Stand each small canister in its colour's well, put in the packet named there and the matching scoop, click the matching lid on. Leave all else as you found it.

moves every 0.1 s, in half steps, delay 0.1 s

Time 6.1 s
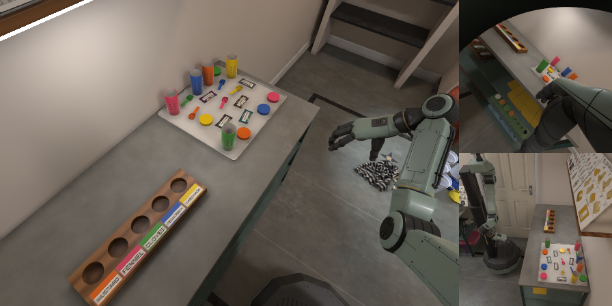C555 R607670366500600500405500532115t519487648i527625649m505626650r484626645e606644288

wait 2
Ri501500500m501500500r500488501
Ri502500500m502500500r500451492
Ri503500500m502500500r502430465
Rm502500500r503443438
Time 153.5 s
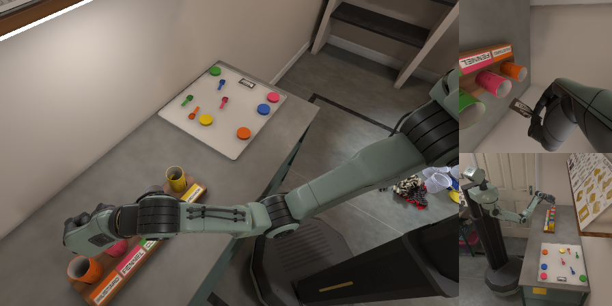C555 R415649297439548564437520425000t522546629i525563631m508554576r487551568e533661305

R488528482503490507500
R495522496
hold
Rt500503499i501497499
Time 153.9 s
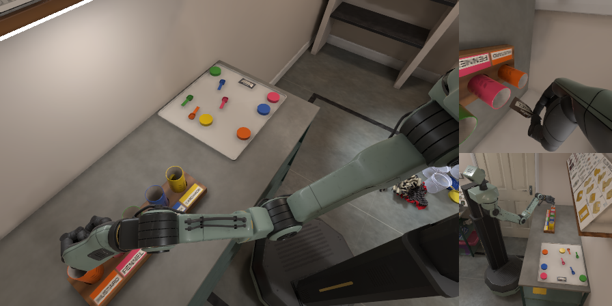C555 R412654293434543561441520422000t523547629i525563631m508554576r487551568e536663304

R502500501m500500502r500500501
Rm500500503r500499502
Ri500497498m500499503r500499503
Rm500499503
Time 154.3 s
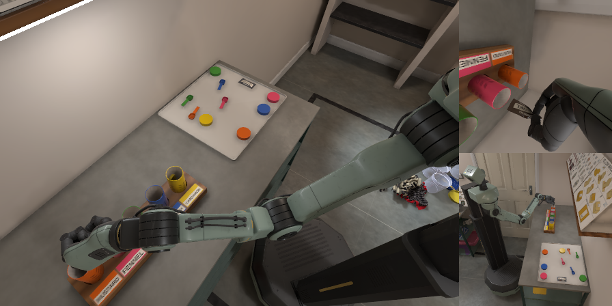C555 R412654293434544561441519422000t523546629i526563631m508554578r487551569e536664305

R502498501
Rr500500501
R502500501501500498500
hold
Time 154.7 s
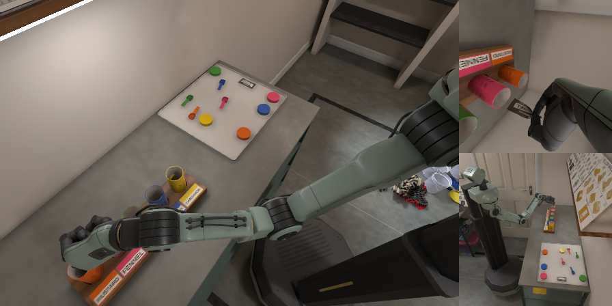C555 R412654293434544561441519422000t522546629i525563631m508553580r487550571e536664305

hold
hold
hold
hold
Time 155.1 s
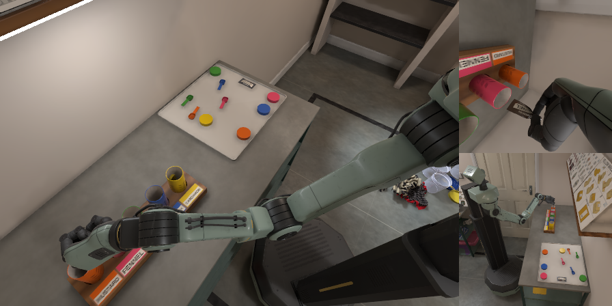C555 R412654293434544561441520422000t522546629i525563631m508553580r487550572e536663305

hold
hold
hold
hold
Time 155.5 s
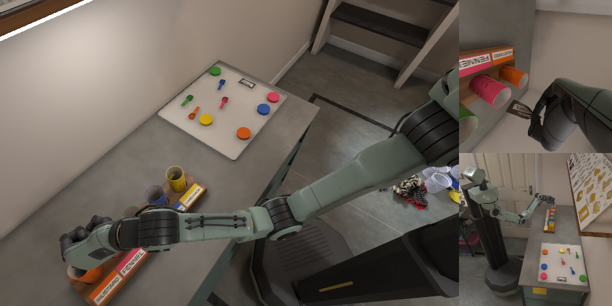C555 R412654293434544561441520422000t522546629i525563631m508553580r487550572e536663305

hold
hold
hold
hold
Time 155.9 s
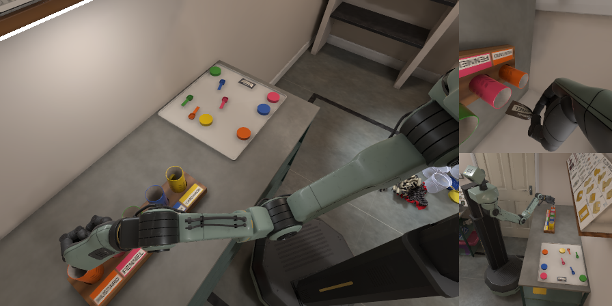C555 R412654293434544561441520422000t522546629i525563631m508553580r487550572e536663305

hold
hold
hold
hold
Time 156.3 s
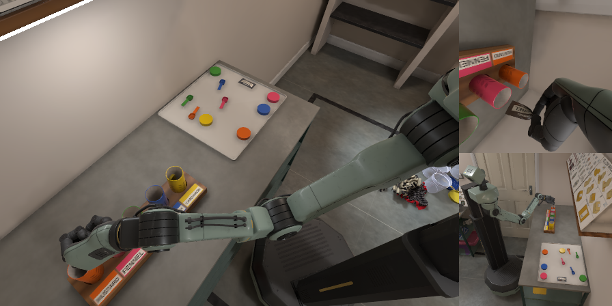C555 R412654293434544561441520422000t522546629i525563631m508553580r487550572e536663305

hold
hold
hold
hold
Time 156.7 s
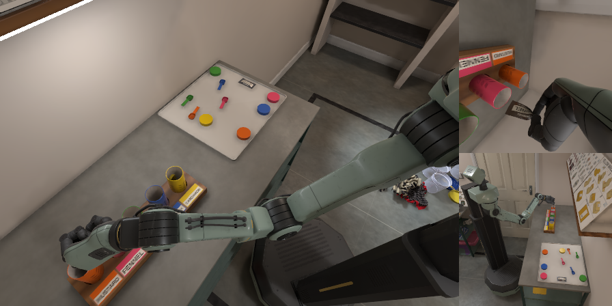C555 R412654293434544561441520422000t522546629i525563631m508553580r487550572e536663305

hold
hold
hold
hold
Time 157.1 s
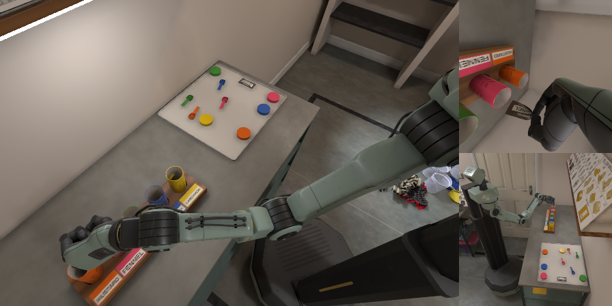C555 R412654293434544561441520422000t522546629i525563631m508553580r487550572e536663305

hold
hold
R504506498507500497500
R505516496512500494500
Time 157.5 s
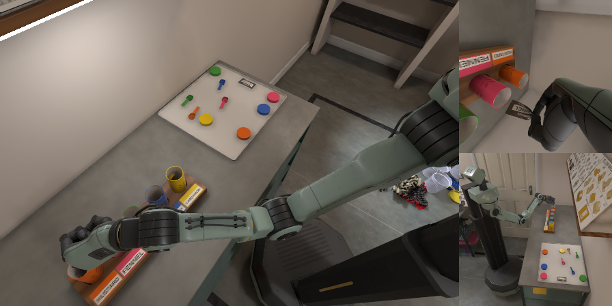C555 R412654293434544561441521422000t522546629i525563631m508553580r487550572e536663305

R505524494510500493500
R503526492506500495500
R497522490
R492514487
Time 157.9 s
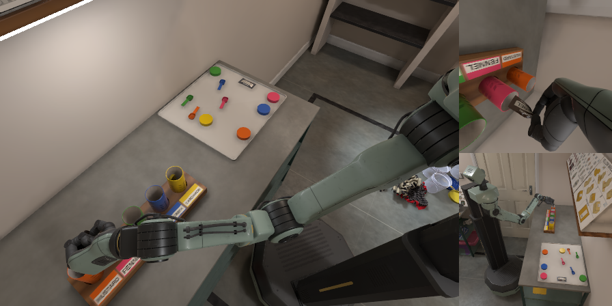C555 R413660292436542564442529424000t522547629i525563631m508553580r487550572e536663303

R491506489496500502500
R494504491494500505500
R502506504486500512500
R509508514478500516500
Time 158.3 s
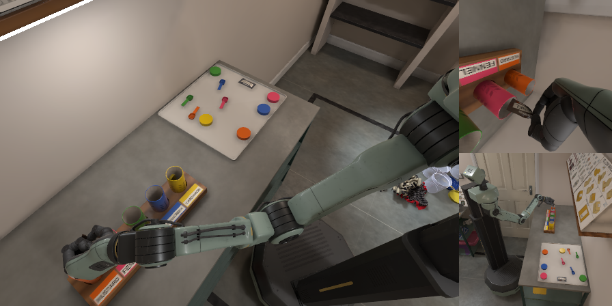C555 R411661290435543563441524423000t522547629i525563631m508553580r487550572e536663302

R513514519475498517500
R512518518478498516500t501504498i501496498m500501499r500500499
R508530516486500512500m500501498r500500498
R505540514493500507500t501505497i501495497m500501497r500501497
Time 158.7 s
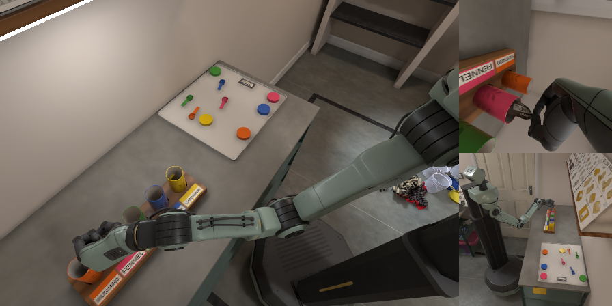C555 R413665293429544555440503420000t522547629i525562631m508553580r487550571e543672308

R501534508t501504498i501496498
R501522506499500502500t500503499i500497499m500500499
R500512503m500499501r500499501
Rm500499502r500499502
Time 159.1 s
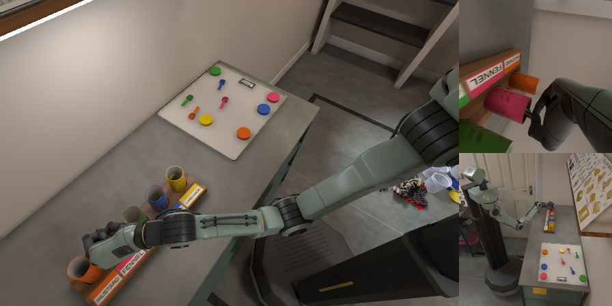C555 R414671295428544554440500420000t522547629i525562631m508554577r487551569e547675310

Ri501497498m500500502r500499502
Rm500500502r500500502
hold
hold
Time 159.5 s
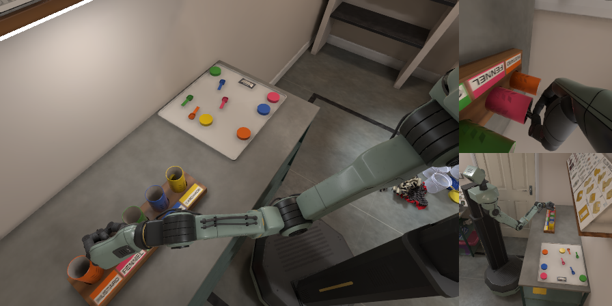C555 R414672295428544554440500420000t522547629i525563631m508553580r487550571e548676311

hold
hold
hold
hold
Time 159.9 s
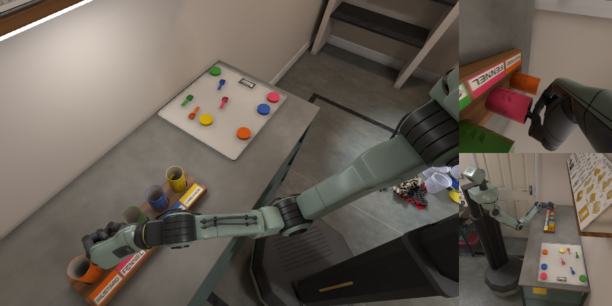C555 R414672295428544554440500420000t522547629i526563631m508553580r487550572e548676311

hold
hold
hold
hold
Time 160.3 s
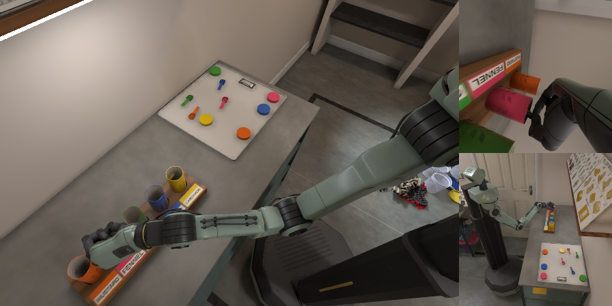C555 R414672295428544554440500420000t522547629i526563631m508553580r487550572e548676311

hold
hold
hold
hold
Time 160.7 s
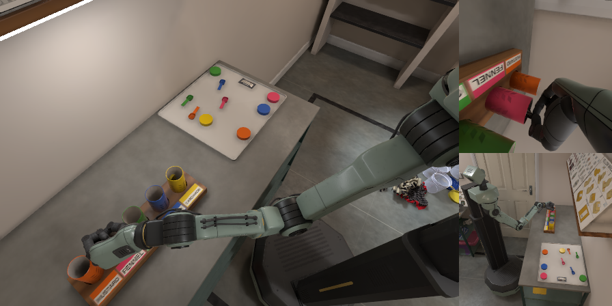C555 R414672295428544554440500420000t521547629i526563631m508553580r487550572e548676311

hold
Rt501500499i500500498m500500501r500499501
Rt501491501i499510499m500500505r500499504
Rt500483501i497519500m499500507r500499506
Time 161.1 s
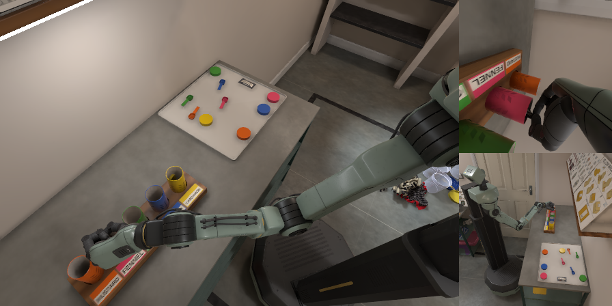C555 R414672295428544554440500420000t522547628i525564631m508553581r487550572e548676311

Rt500482500i497519500m499500507r500499506
Rt500487499i498514499r500499504
Rt500495499i499505499m500500502
Ri500501500r500500501
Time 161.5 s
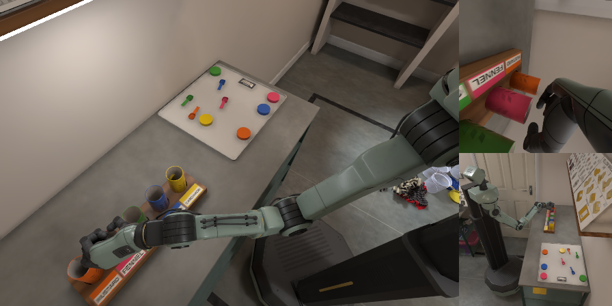C555 R414672295428544554440500420023t522527629i522585630m508553589r487548579e548676311

hold
hold
hold
hold
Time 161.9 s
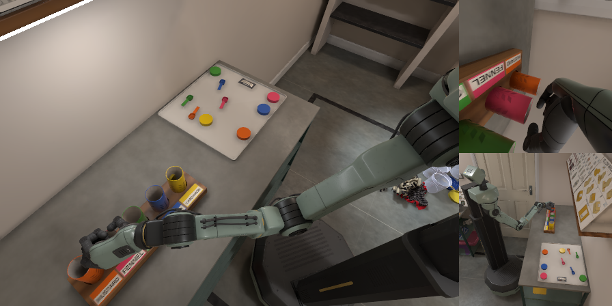C555 R414672295428544554440500420022t522527628i522585630m508553589r487548580e548676311

R502496501i500501500
R502486504t500496500i499504500
R505474511498504499500
R517464535495516494500
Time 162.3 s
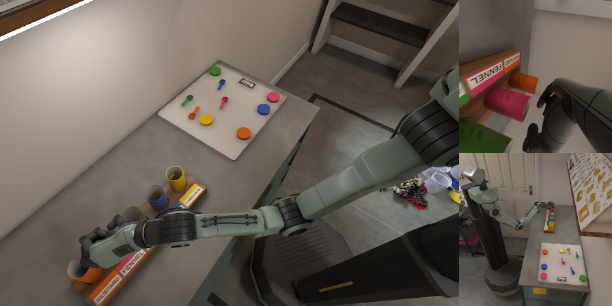C555 R414670296428544554440500420026t522525628i522588630m508553589r487548580e547675311

R533458561491528491500i500501500
R544462586487540488500
R552472602483550485500
R555482609482554484500
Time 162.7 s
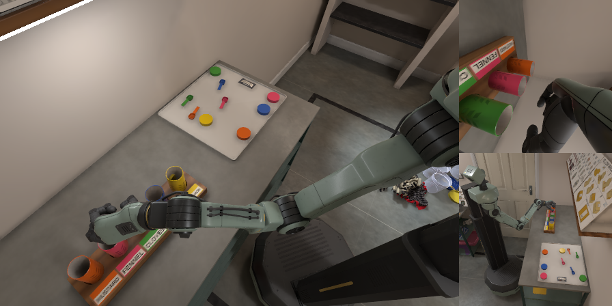C555 R423662311446554565423499437028t522523628i522589630m508553589r487548580e546674312

R555488611481554486500
R554492613478554489500
R556496614477556491500
R557500615477556494500
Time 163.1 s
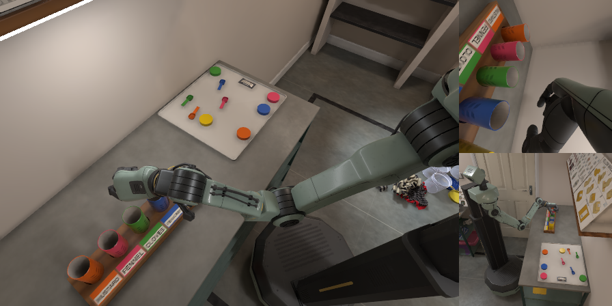C555 R436661336479569570404499472028t522523628i522589630m508553589r487548580e543673316

R557504615478554496500
R558506618477554498500
R558506618477554501500
R558508618478554504500
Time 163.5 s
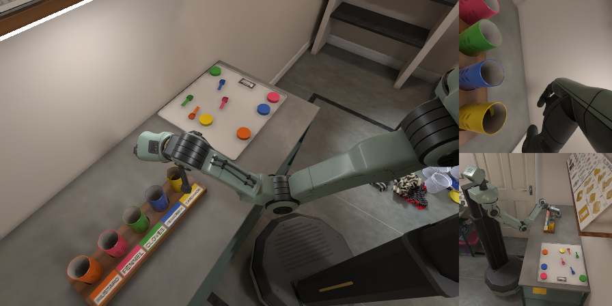C555 R450662361507581558401499512028t522523628i522589630m508553589r487548580e541672326

R559510619476554505500
R562512619477554508500
R562512619480554510500
R563514617482554512500
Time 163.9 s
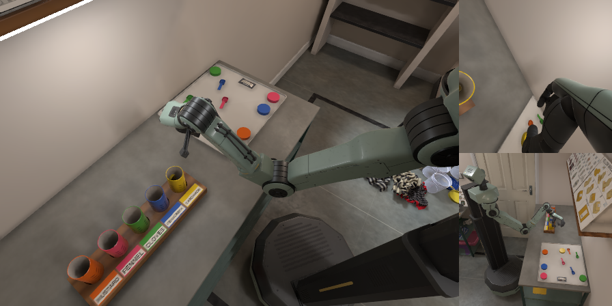C555 R464665386521591537414500551028t522523628i522589630m508553589r487548580e541671339

R562514616482552514500
R563516617485552517500
R566516617487552518500
R566518614489552519500
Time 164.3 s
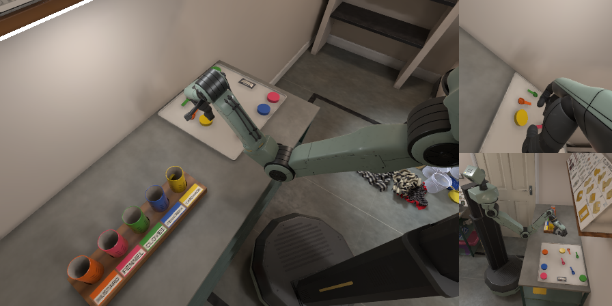C555 R478669411521597515442500581028t522523628i522589630m508553589r487548580e545671353

R564518613490552520500
R564520613492552521500
R567522612496552522500
R568526611498552523500
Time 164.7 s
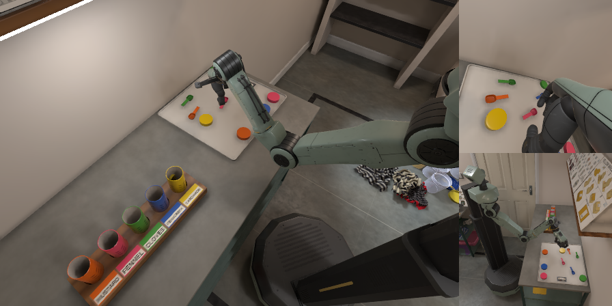C555 R492674436508600501478501598028t522523628i522589630m508553589r487548580e551670366

R565530608501552523500
R564534606504552522500
R564536606505552524500
R562542602508552523500
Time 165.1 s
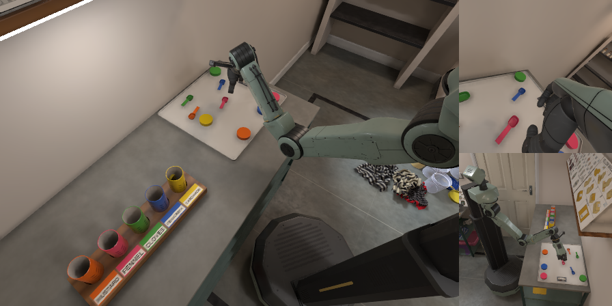C555 R506681460490599501519501598028t522523628i522589630m508553589r487548580e560670375

R560546595512550521500
R548548577512542518500
R533548556509532514500
R518540533507522507500
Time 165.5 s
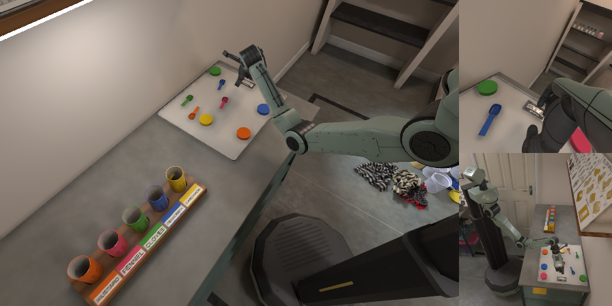C555 R518691480477596512551501586028t522523628i522589630m508553589r487548580e566671381

R508530513
R500516503503504500500
hold
R498500499
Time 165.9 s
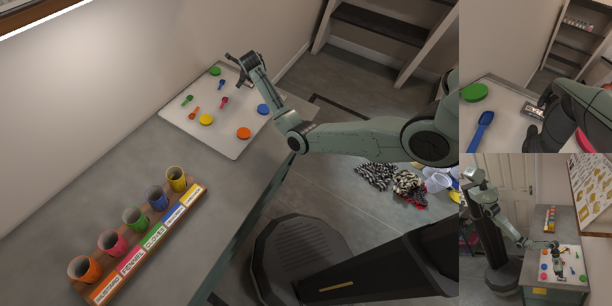C555 R520696483476596517558501581028t522523628i522589630m508553589r487548580e568671381

hold
hold
hold
R503512500500498500500
R504524501
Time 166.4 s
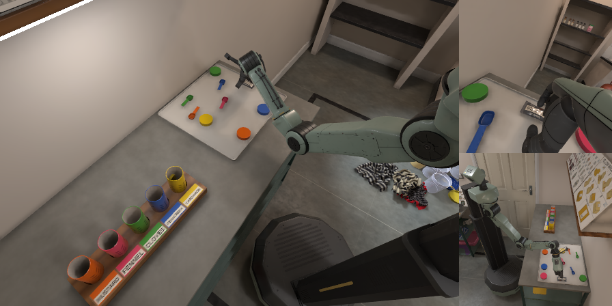C555 R519696483476596517558500582028t522523628i522589630m508553589r487548580e567671381

R504532501500498500500
R503534502502498501500
R502528501
R498518499
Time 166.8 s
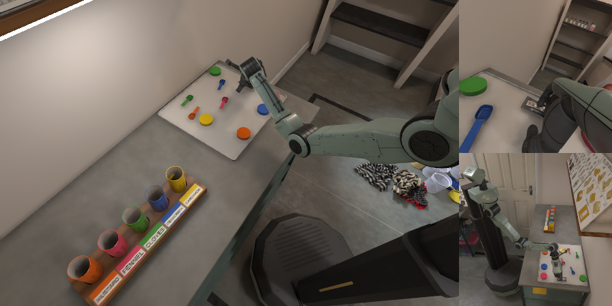C555 R520704483475595517557500582028t522523628i522589630m508553589r487548580e569673380

R492508494
R487504491
R482502487
R478502486
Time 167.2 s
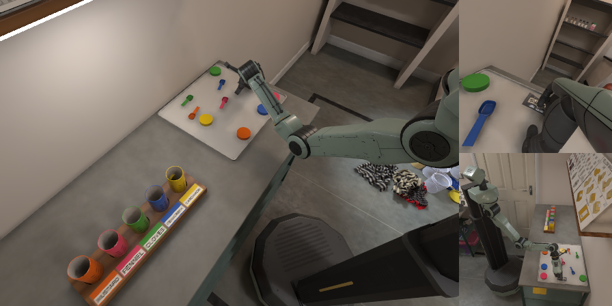C555 R518705482475595517557500582029t522523628i522590630m508553589r487548580e569674378

R476500485
R476498485
R484496488
R494490495
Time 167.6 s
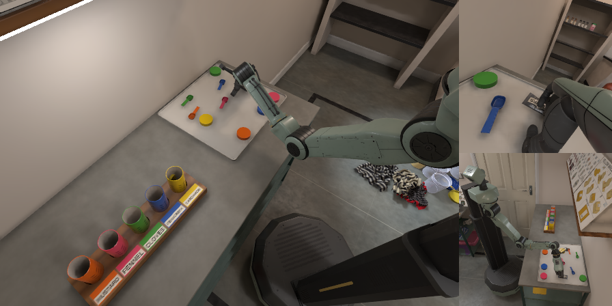C555 R513705479475595517557500582029t522523628i522590630m508553589r487548580e567673377

R506480502
R519472508
R534476515
R542484518
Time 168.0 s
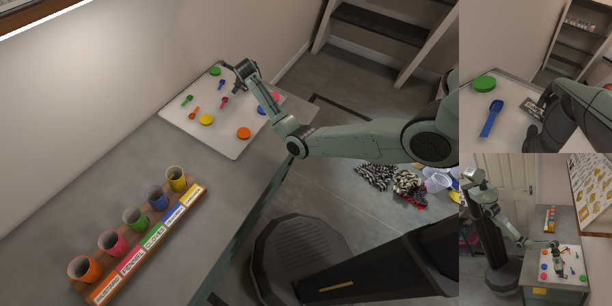C555 R516700480475595517557500583028t522523628i522590630m508553589r487548580e567673378

R537490517
R528492513
R514494505
hold
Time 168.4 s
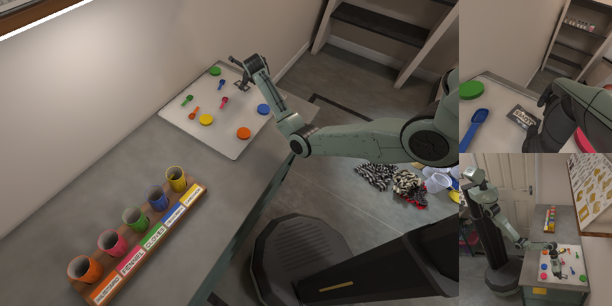C555 R523698483475595517556500583028t522523628i522590630m508553589r487548580e570674379

R500500500
hold
R500502500500502500500
R498508499500510500500
R495518496500518500500
